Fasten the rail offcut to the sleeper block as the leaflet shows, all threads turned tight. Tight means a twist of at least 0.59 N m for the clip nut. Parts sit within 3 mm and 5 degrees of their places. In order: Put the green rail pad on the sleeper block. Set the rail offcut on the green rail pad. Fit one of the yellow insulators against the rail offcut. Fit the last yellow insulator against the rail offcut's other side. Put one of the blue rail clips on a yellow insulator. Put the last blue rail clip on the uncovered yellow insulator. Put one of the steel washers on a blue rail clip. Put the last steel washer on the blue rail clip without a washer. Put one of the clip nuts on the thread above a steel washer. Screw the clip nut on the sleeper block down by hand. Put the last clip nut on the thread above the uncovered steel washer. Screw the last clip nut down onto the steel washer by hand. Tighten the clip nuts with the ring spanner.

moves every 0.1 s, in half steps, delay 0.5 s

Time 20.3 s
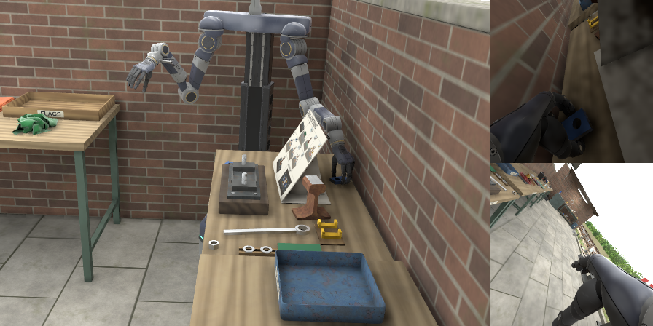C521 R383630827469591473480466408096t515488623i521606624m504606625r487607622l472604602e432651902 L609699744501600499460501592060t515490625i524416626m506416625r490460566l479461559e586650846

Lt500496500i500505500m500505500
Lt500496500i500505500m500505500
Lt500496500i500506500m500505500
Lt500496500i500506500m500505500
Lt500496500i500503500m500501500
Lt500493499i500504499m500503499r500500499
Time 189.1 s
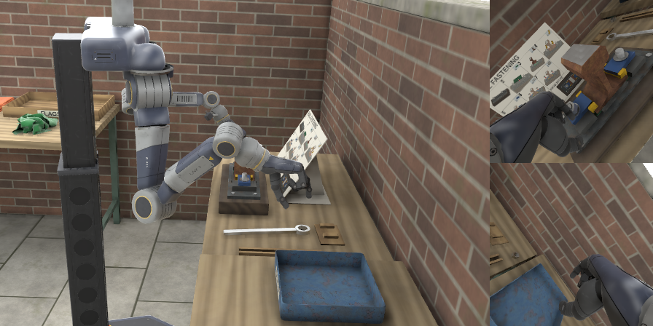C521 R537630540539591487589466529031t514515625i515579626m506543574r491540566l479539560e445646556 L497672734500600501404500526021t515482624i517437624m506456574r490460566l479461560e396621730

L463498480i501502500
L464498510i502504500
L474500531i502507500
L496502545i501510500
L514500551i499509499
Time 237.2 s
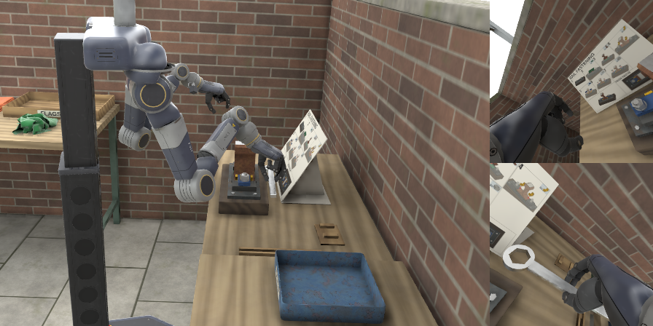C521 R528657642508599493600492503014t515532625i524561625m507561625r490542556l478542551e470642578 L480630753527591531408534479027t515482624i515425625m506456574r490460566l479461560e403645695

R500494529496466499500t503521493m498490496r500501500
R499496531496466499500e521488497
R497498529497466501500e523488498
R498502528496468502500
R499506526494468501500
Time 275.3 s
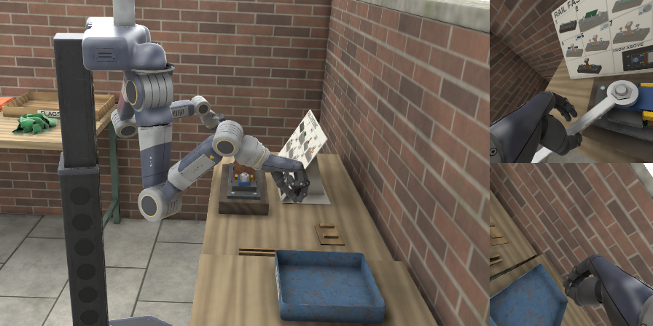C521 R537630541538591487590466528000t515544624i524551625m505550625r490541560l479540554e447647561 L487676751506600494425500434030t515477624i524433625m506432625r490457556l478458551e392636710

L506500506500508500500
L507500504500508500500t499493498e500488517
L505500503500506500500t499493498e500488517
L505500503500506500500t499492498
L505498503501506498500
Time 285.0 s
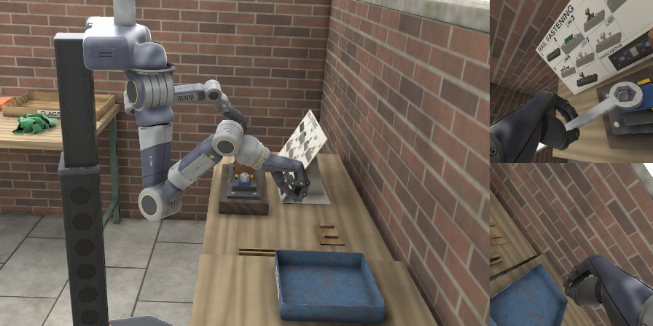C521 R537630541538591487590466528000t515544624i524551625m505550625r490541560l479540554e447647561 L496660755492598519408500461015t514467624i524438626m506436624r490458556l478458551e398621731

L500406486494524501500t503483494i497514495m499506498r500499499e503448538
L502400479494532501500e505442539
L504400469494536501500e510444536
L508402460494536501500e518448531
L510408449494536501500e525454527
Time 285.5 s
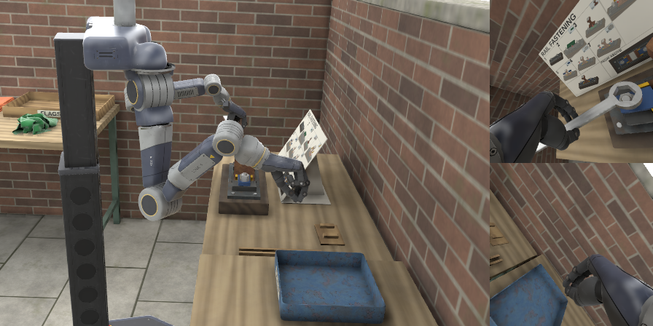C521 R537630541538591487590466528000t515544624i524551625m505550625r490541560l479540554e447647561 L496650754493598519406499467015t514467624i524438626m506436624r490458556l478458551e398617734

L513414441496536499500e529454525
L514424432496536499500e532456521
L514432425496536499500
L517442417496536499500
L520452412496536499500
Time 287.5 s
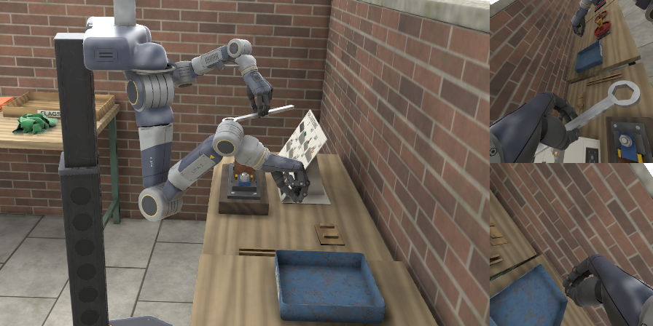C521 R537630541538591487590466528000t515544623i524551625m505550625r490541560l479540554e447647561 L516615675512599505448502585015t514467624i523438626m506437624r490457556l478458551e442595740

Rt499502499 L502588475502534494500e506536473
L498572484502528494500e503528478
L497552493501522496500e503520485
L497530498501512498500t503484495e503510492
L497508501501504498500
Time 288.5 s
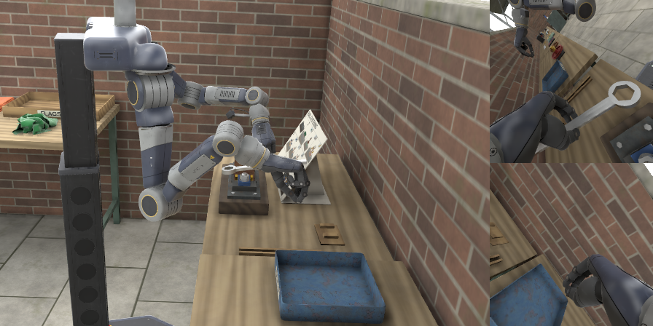C521 R537630541538591487590466528000t515544623i524551625m505550625r490541560l479540554e447647561 L521653656520598499501501600015t514468624i523438626m506437624r490457556l478458551e452612726

B502517482
B503529470
B504540460
B506549451
B507556443
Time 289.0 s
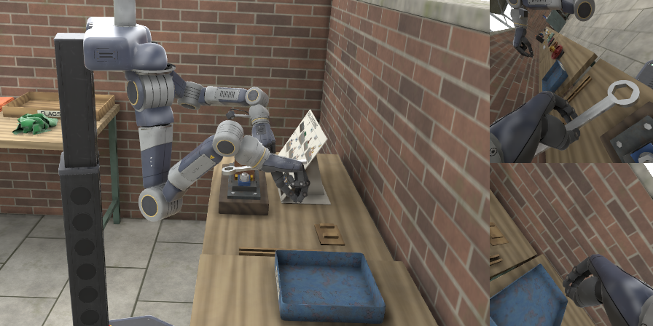C521 R536630540538591487590466527000t515544623i524551625m505550625r490541560l479540554e447647561 L521653656520598499502501600015t515468624i523438626m506437624r490457556l478458551e452612727

Lt501484494 B508560438
B509562435
B509561435
B508559438
B507554444
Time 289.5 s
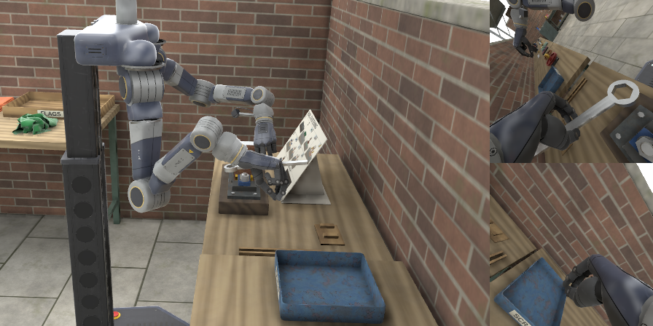C521 R519630544536591480593466512000t515544623i524551625m505550625r490541560l479540554e434647579 L523653660520598495518501598015t515468624i523438626m506437624r490457556l478458551e466612741

Rm501499499 B506548451
B505539459
B503529469
B502518481
Lt504483495i499513495
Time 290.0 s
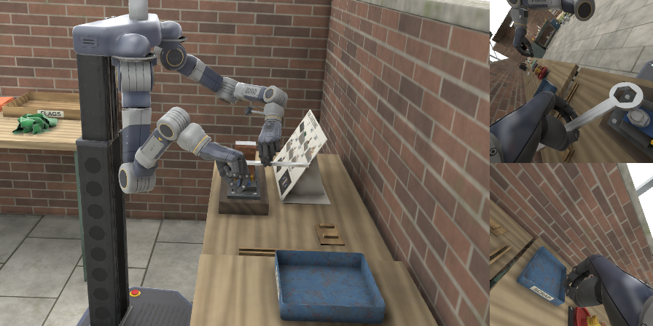C521 R498630552530591473594466492000t515544623i524551625m505550625r490541560l479540554e423647601 L527653664518598491540501592015t513468624i523439626m506437624r490457556l478458551e487612754

Rm499499500
hold
hold
hold
hold
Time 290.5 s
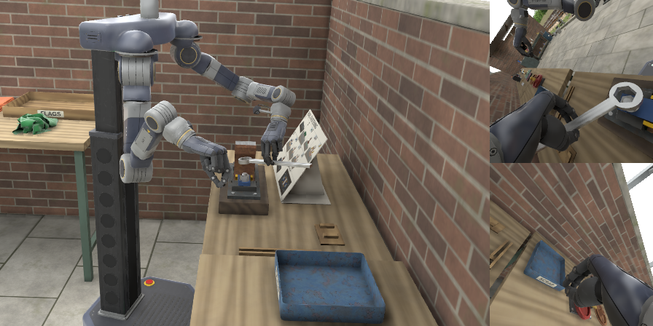C521 R487630558527591469592466480000t515543623i524551625m506551625r490541560l479540554e418647619 L530653667517598489550501586015t513468624i523439626m506437624r490457556l478458551e503612761

hold
hold
hold
L497500498
L497506498
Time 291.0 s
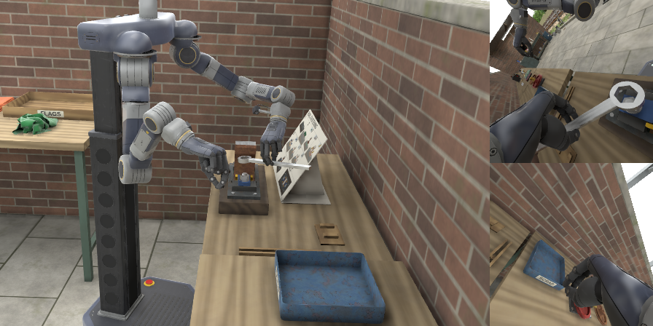C521 R487630558527591470592466480000t515543623i524551625m505551625r490541560l479540554e418647619 L529653666517598489550501586015t514469624i524440625m506437624r490457556l478458551e503612761

L497514498500502500500
L498518496
L498520496
L498516499500502500500
L499510502
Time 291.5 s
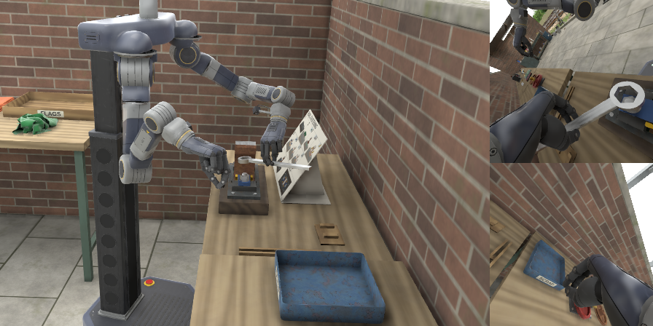C521 R487630557527591470592466480000t515543623i524551625m505551625r490541560l479540554e419647619 L529654665517598489550501586015t514469624i524440625m506437624r490457556l478458551e503612761

L498504503
L496498502498500499500
hold
Rm501499499
L499496502
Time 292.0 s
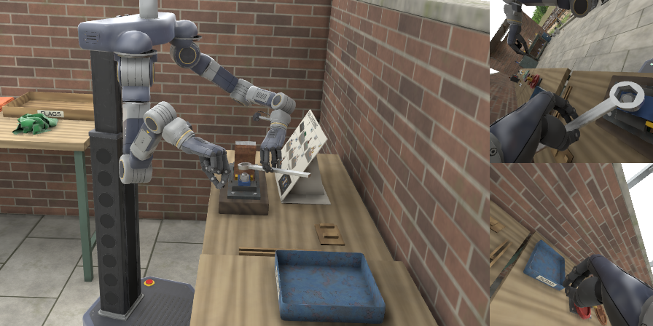C521 R487630557527591470592466480000t515543623i524551625m505551625r490541560l479540554e418647619 L530660664517598489552501586015t514469624i524440625m506437624r490457556l478458551e502615759

hold
hold
hold
hold
Lt505482495i497513495
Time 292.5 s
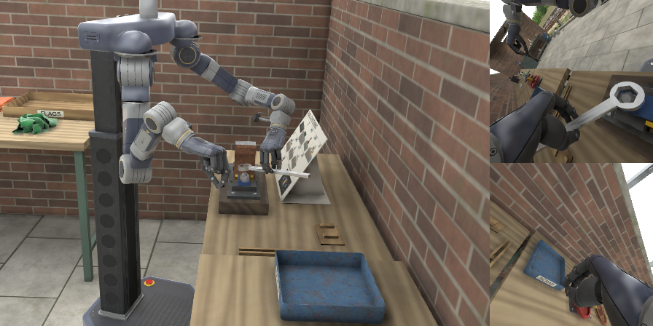C521 R487630558527591470592466480000t515543623i524551625m506551625r490541560l479540554e418647619 L529660665517598488552501586015t514469624i524440625m506437624r490457556l478458551e502615759

Rm499499500
L498496503
hold
hold
hold
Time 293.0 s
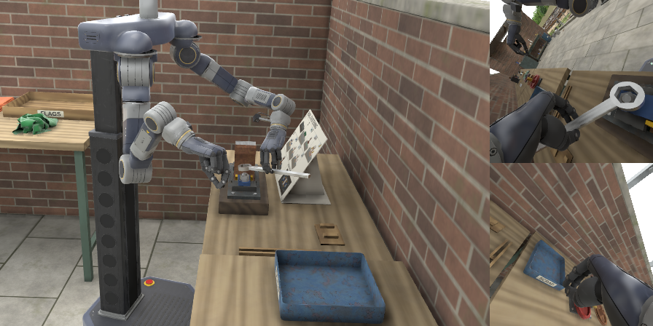C521 R487630558527591470592466480000t515543623i524551625m506551625r490541560l479540554e419647619 L529660665517598488552501586015t514469624i524440625m506437624r490457556l478458551e502615759

L496502502499498497500
L496510502499496494500t502482494
L496512502
L496512502
L496512502
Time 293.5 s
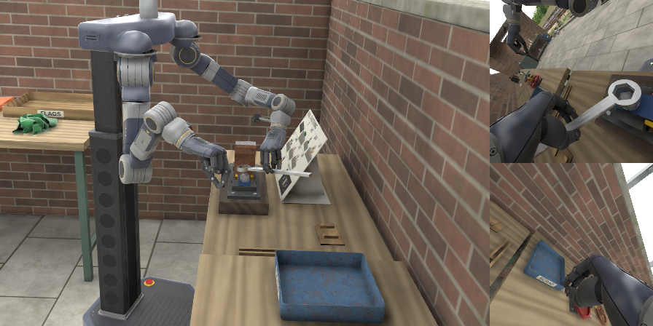C521 R487630558527591470592466480000t515543623i524551625m505551625r490541560l479540554e419647619 L529660665517598488552501586015t515469625i524439626m506438624r490457556l478458551e502615759

L497514501
L503506499
L505500496
L505504496506500506500
L505514496510500514500e522484474
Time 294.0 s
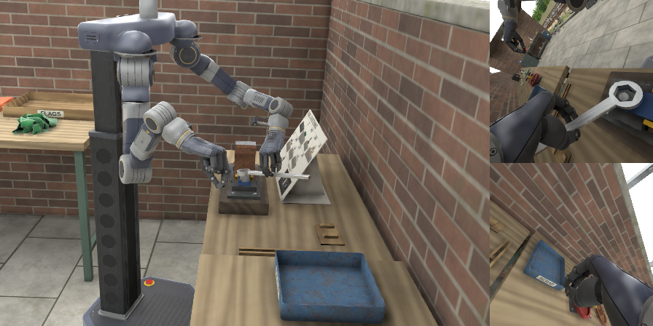C521 R487630558527591470592466480000t515543623i524551625m505551625r490541560l479540554e419647619 L529664665520597488550500586015t515469625i524439625m506438624r490457556l478458551e500617760

Rm501499499 L505518496509500516500e522486471
L502518497510500514500
L501516498509500511500
L500510500506500509500
L496498502498498499500
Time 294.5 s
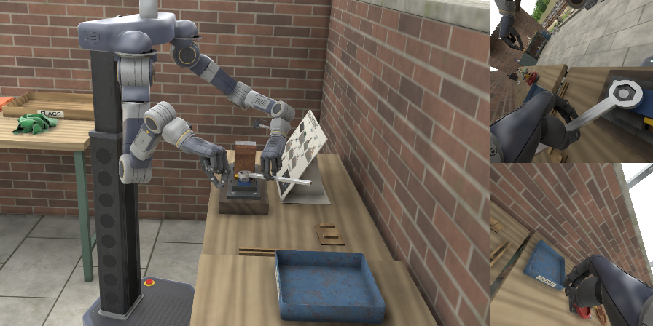C521 R487630558527591470592466480000t515543623i524551625m505551625r490541560l479540554e419647619 L530668664516598491550500586015t515469625i524439625m506438624r490457556l478458551e501618758

L492488504492498490500
L495494504496500495500
L499506502502500501500
Rm499499500 L499506502503500502500
hold
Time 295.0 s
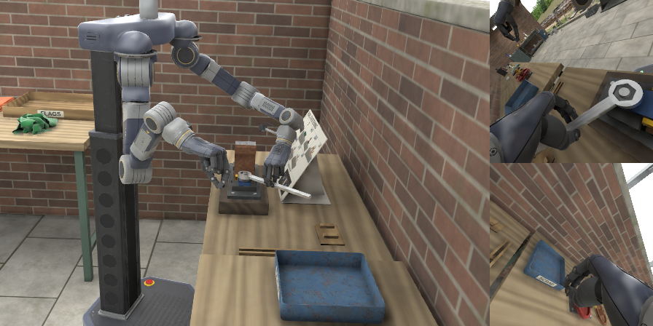C521 R487630557527591470592466480000t515543623i524551625m506551625r490541560l479540554e419647619 L531673664505600498550499586015t515469625i524440625m506438624r490457556l478458551e505615750

L497494501
hold
L497500501499502502500t502486496i498510496m500503498
L501506503504504508500t501495499i499503499m500501500
L503508502509506516500t500501500i500499500m500499500
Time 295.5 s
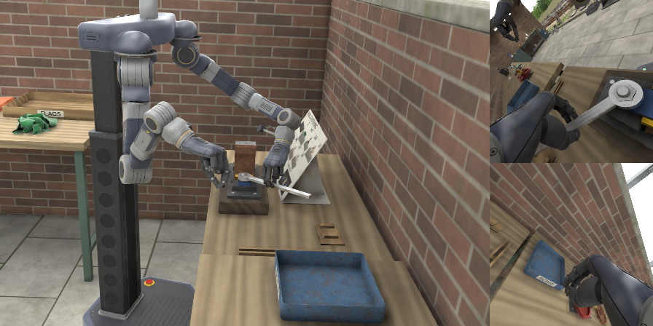C521 R487630557527591470592466480000t515543623i524551625m506551625r490541560l479540554e419647619 L531674664507600497550499587015t514469625i524440625m506438624r490457556l478458551e503617752

L502508501509508518500t500502500i500498500m500498500
L500510500510508517500t500503500i500497500m500496500
L498508499508508510500t500504500i500496500m500495500
L493502496502510504500t500504500i500495500m500497501r500501504l500502504
Rm501499499 L492500494500510500500m500500501l500501503
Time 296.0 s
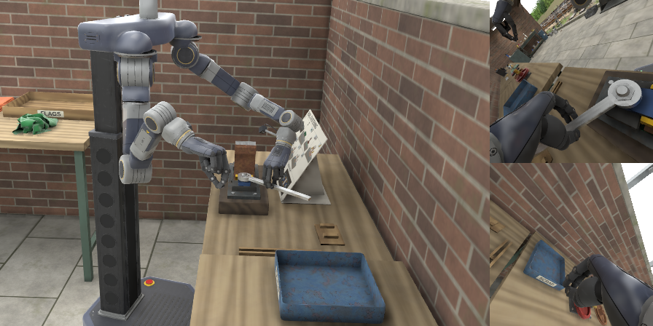C521 R487630558527591470592466480000t515543623i524551625m505551625r490541560l479540554e419647619 L531675664503600499552499586017t514469625i524439626m506437624r490457556l478458551e504616750

L493500493498510499500t501500499m501500501r500502507l501502506
L493498493500510500500r500501503l501500503
L490498493500510500500r500500502l500500503
L490498493500510500500t501498500r500500502l500500502
L492498494500510500500
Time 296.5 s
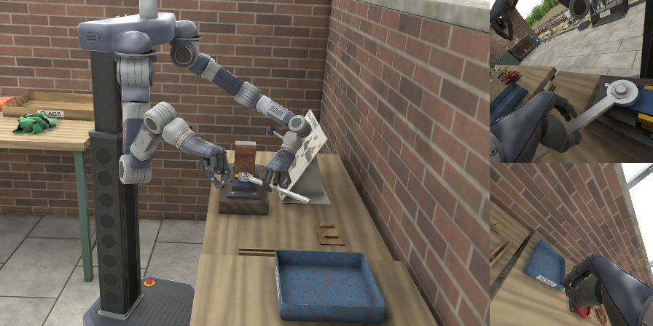C521 R487630557527591470592466480000t515543623i524551625m505551625r490541560l479540554e419647619 L530677663492600505559500581028t514475625i524433626m506432624r490458558l478459553e508613741

L492498494500508500500t501497500r500500502
L493500496500508500500r500500502l501500501
L492500497500508500500
L492498497500506500500
L492498497500506500500t500497500l500501501e504490491
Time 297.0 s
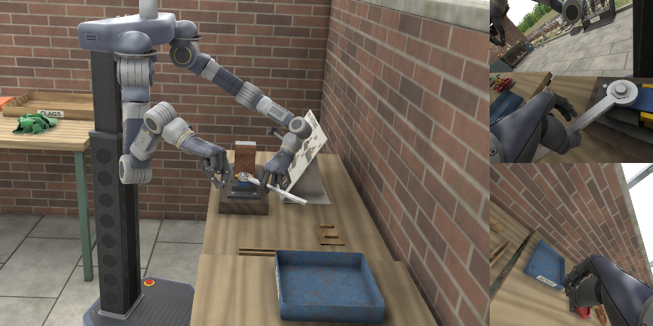C521 R487630557527591470592466480000t515543623i524551625m506551625r490541560l479540554e419647619 L529676661493600506566500575029t515476624i524432626m507432625r490459563l478460558e508613737

Rm499499500 L493498496498506499500
L493498496498506499500t500497499
L492500497500506500500
L492498497500508500500
L492498497500508500500
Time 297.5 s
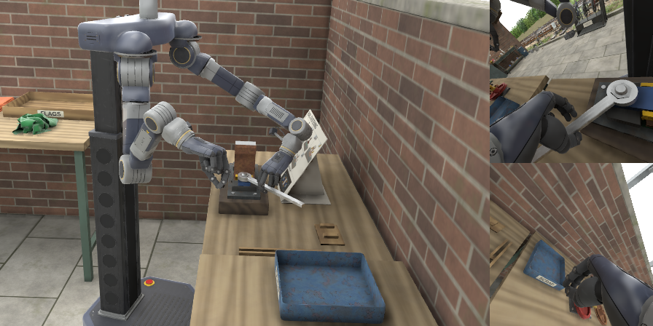C521 R487630557527591470592466480000t515543623i524551625m506551625r490541560l479540554e419647619 L527677659493600507572500569028t515475625i524432626m507432625r490459565l479460559e509611733

L493498496500506500500
L493498496500506500500
L494498498
hold
hold
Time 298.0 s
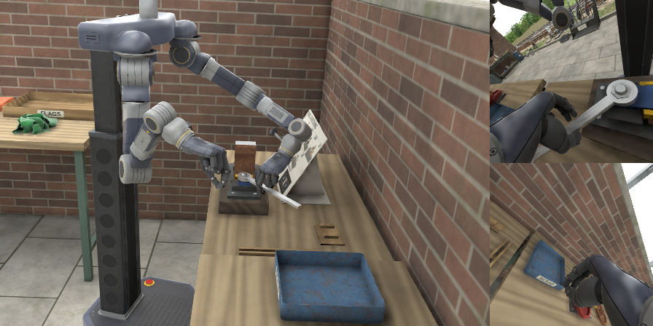C521 R487630557527591470592466480000t515544623i524551625m505551626r490541560l479540554e418647619 L526677658494600506576500565027t515474624i524432626m507432625r490460566l478461560e509611731

Rm501499499
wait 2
L494498498500506500500
L489498495500510500500
L487498494500512500500
L487498494500512500500
L487498494500512500500
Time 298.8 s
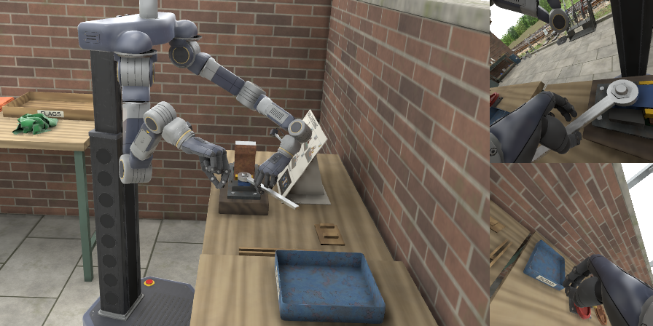C521 R487630557527591470592466480000t515543623i524551625m506551625r490541560l479540554e418647619 L525677657494600507578500562027t515474624i524432626m507432625r490460566l478461560e509610729

L486498495498512499500t500497500
L488498497498510499500
L486500495500512500500
L487498494500512500500
L486498495500512500500
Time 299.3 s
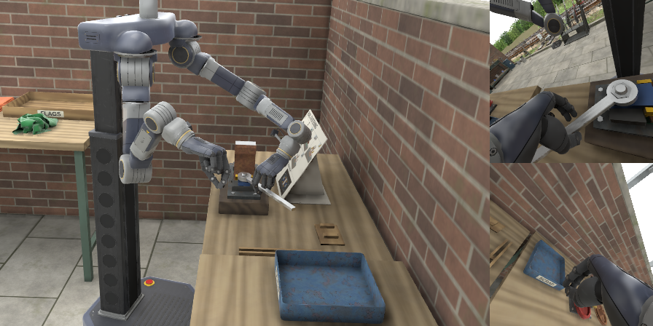C521 R487630557527591470592466480000t515543623i524551625m506551625r490541560l479540554e418647619 L523677656495600507584500554028t515475624i524432626m507432625r490460566l478461560e509609725

L488500497500510500500
L489500498500508500500t499495499
Rm499499500 L491498499500506500500
L491498499500506500500t499494499
L491500499500506500500
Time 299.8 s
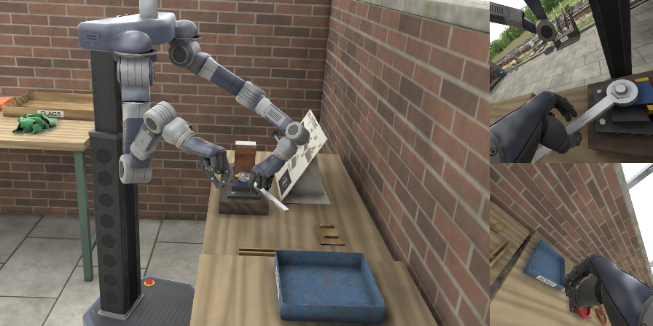C521 R487630558527591470592466480000t515543623i524551625m506551625r490541560l479540554e418647619 L520676654496600507589501546028t515475625i524432626m507432625r490460566l478461560e509609722

Rm500499499 L489500498500506500500
L489498498500508500500
L489498498500508500500t500494499
L489500498500506500500t500493499
L488500499500506500500
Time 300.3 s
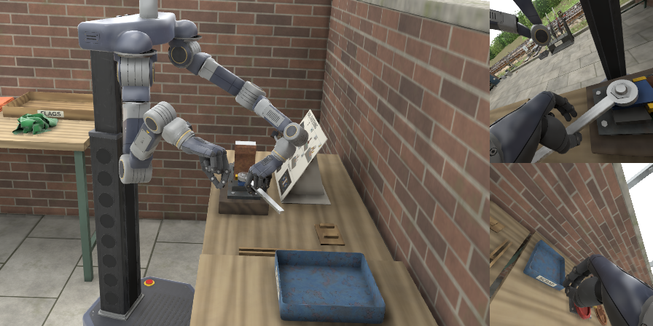C521 R487630558527591470592466480000t515544623i524551625m505551626r490541560l479540554e418647619 L518676653496600508592501539029t515476625i524432626m507432625r490460566l478461560e509609720

L488498499500508500500
L488498499500506500500t499493498
L491500499500504500500t499492498
hold
Lt499492498
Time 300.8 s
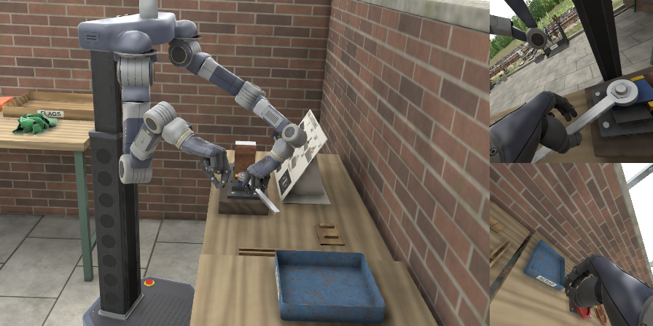C521 R487630558527591470592466480000t515544623i524551625m505551625r490541560l479540554e418647619 L516676653497600508594500533029t515476625i524432626m507432625r490460566l478461560e508608717

Lt499492498
hold
Rm501498500 Lt499492498
hold
Rm500498499
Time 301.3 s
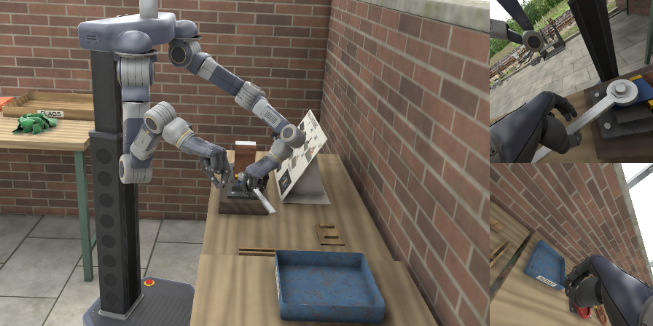C521 R487630558527591470592466480000t515543623i524551625m506551626r490541560l479540554e418647619 L515677652497600509596500528027t515474624i524432626m507432625r490460566l478461560e508608716

hold
L490498501500504500500
L487498498500508500500
L485498497500508500500t499492499
L487498498500508500500
L487498498500508500500
L487500498499508502500
L486500500499508502500t499490498
L484498499500508500500
L485500497500508500500e499494490
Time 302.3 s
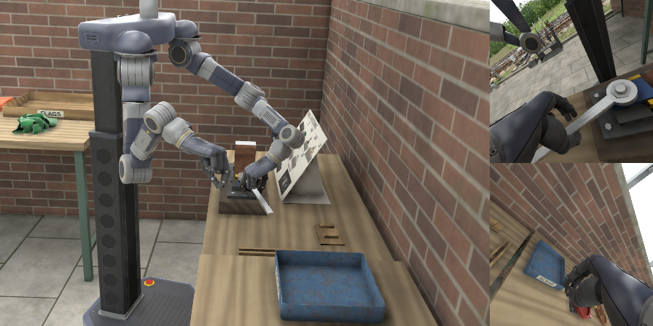C521 R487630558527591470592466480000t515543623i524551625m506551625r490541560l479540554e418647619 L514676652498600509597500523028t515475624i524432626m507432625r490460566l478461560e508608715

L487500498500506500500t500489498e501494491
L486498500499506502500
L484498499499508502500
L484500499500508500500t500488497
L486500500500506500500t499487497
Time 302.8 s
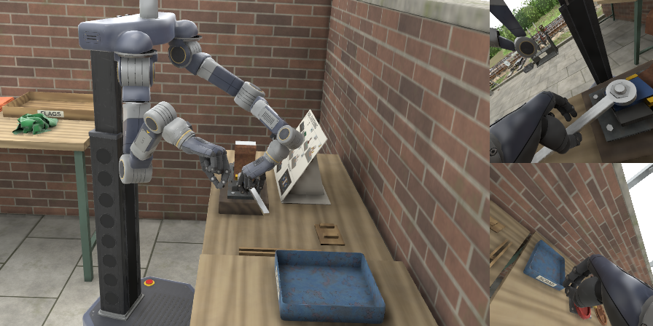C521 R487630558527591470592466480000t515543623i524551625m506551625r490541560l479540554e418647619 L512676652499600509599500517029t515476625i524432626m507432625r490460566l478461560e507608714

L484498499499506502500
L484498499499508502500t499486497
L486500500
Lt499485497
Lt499485496
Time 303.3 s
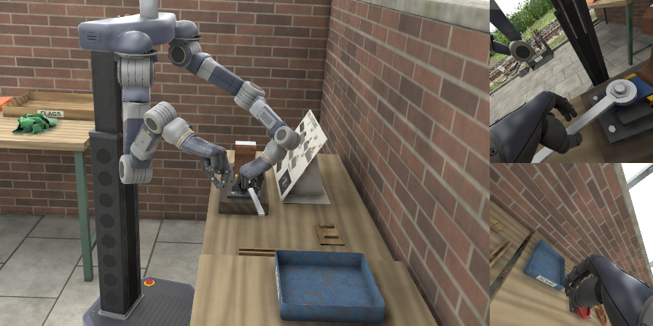C521 R487630558527591470592466480000t515543623i524551625m506551625r490541560l479540554e419647619 L510676651499600509599500511030t515477625i524432626m507432625r490460566l478461560e507607712

Lt499484496
hold
hold
hold
L497498501500492500500t500484496
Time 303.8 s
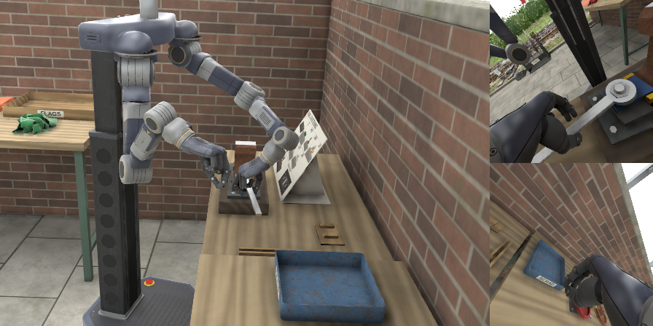C521 R487630558527591470592466480000t515543623i524551625m506551625r490541560l479540554e419647619 L509676651500600509600500506030t515477625i524432626m507432625r490460566l478461560e507607712

Rm500499500 L506498502500486500500
L508500503499486502500
L506498502499488502500
Rm500499499 L502498501500492500500t500491498
L499498502t500493498
Lt500495499
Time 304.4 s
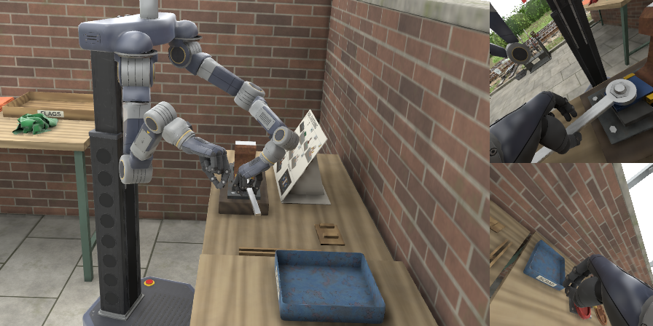C521 R487630557527591470592466480000t515543623i524551625m506551625r490541560l479540554e419647619 L510676651500600509600499509027t515474624i524432626m507432625r490460566l478461560e507607712

Lt500497499
Lt500499500i500505500m500503501
Lt500503501i500506500m500504501
Lt500503501i500506500m500505500
L498498503i500506500m500506500
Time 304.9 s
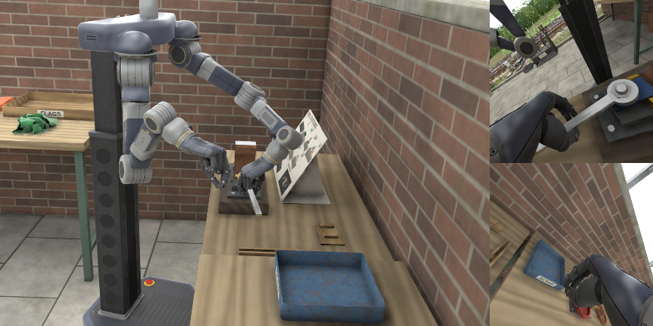C521 R487630557527591470592466480000t515543623i524551625m506551625r490541560l479540554e418647619 L512677651499600509598500517021t515468623i524432626m507432625r490460566l478461560e508607714

Lt500501500i500506500m500506500
Li500501500m500506500
Lt501494499i499503499m500502499
Rm500498499 Lt501485496i499507497m499504497r500500498l501499498
Lt502479493i498510496m499508495r500500497
Lt502480493i498511496m499509495l501500497
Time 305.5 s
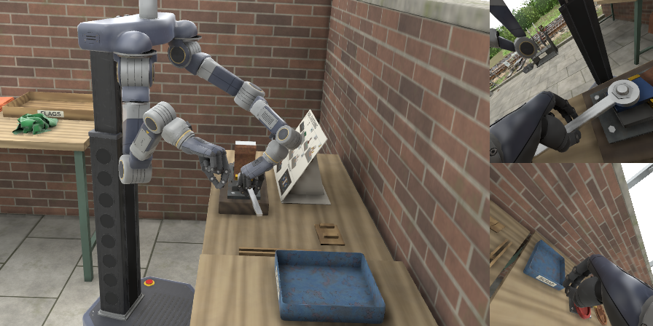C521 R487630557527591470592466480000t515543623i524551625m506551625r490541560l479540554e418647619 L511676651498600509598500517018t515472624i524439626m507439626r490460566l478461560e508607714

Lt502481494i498512496m499510496r500500497l501500497
Lr500500497
Lm500510496l500500498
Lr500500497l500500498
hold
Lr500499497l500499498
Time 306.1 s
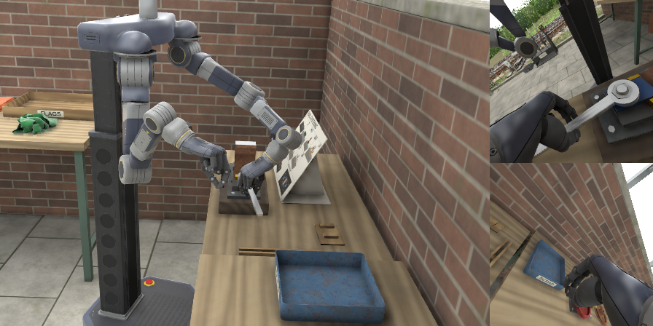C521 R487630557527591470592466480000t515543623i524551625m506551625r490541560l479540554e419647619 L512677651498600509598500517015t515469624i524440626m506440625r490460563l479461557e508608714

L499490502491500499500
L499480502485500497500
L498472503481500497500t501481494r500499499l500499498
L497470505481500497500
L496480507491500499500
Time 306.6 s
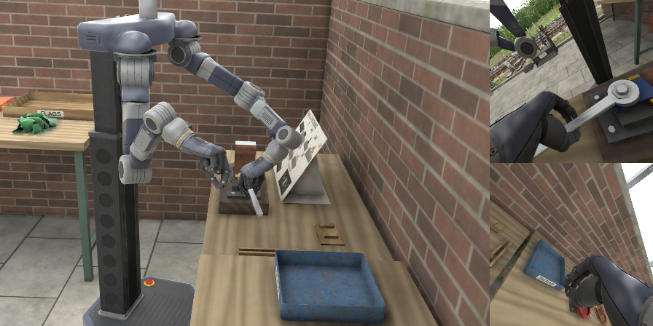C521 R487630557527591470592466480000t515543623i524551625m506551625r490541560l479540554e419647619 L512677651498600509598500517015t515470624i524440626m507440625r490460559l479460554e508607714

L497498505506500502500i498511496r499499499e503490488
L498516503521500505500e498484453
L500520500525500505500e490484436
L498504499511502502500
L497484501492502497500
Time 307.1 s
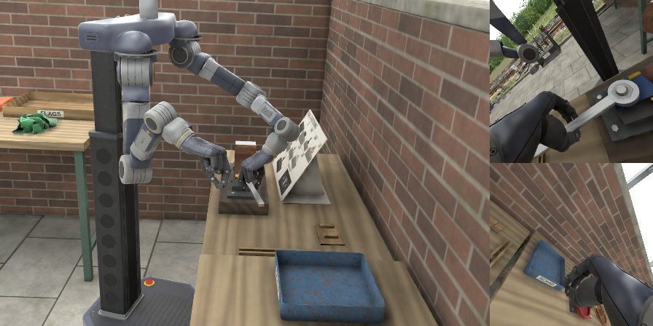C521 R487630558527591470592466480000t515543623i524551625m506551625r490541560l479540554e419647619 L512672651501600495598500518015t515470624i524440626m507440625r490458557l478459551e509609723

L499468504477500494500
L498462506475500495500
L497480508489500498500
L497506505509500501500
L497522501525500505500
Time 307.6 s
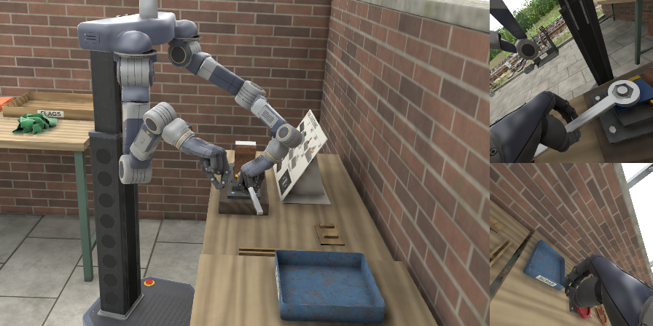C521 R487630557527591470592466480000t515543623i524551625m506551625r490541560l479540554e418647619 L512675651498600506599500517015t515470624i524440626m507440625r490458556l478459551e508607715

L498524499530500506500
L498504499511500502500
L499480502488500497500
L500464507473500494500e516502559
L497456508467500495500e512506571
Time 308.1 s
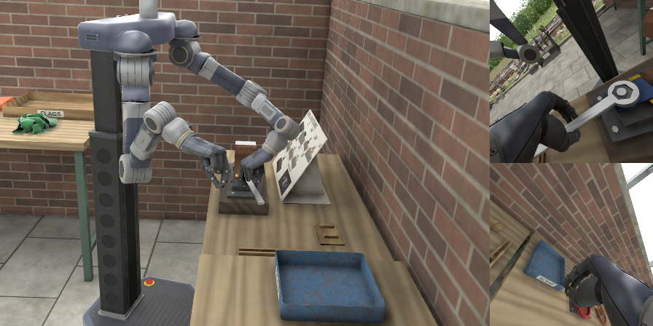C521 R487630557527591470592466480000t515543623i524551625m506551625r490541560l479540554e418647619 L512673651499600503598500518015t515470624i524440626m507440625r490458556l478459551e509608719

L497456512467500495500e504512573
L497460512470500494500e497514565
L496464509e499504538
L494468508e505494511
L497480505e506492499
